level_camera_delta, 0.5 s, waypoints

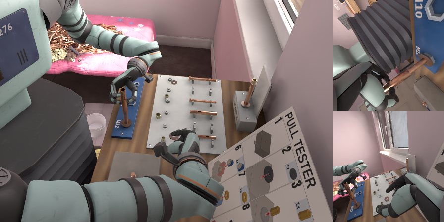R 25 492 377, -59 57 57, 70 0 71, 21, tips 13 16 104, 13 62 106, 5 37 62. L -105 558 557, 17 26 -95, 98 0 18, 6, tips 16 -25 91, 16 -49 92, 6 -37 56. Base. Camera 668, 3 72 69, 100 -4 0

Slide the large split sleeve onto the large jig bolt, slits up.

R500500500500500500499t500501500i500500500m500500500 L500545500501500500494t499495498i500505497m500500498 B500500500
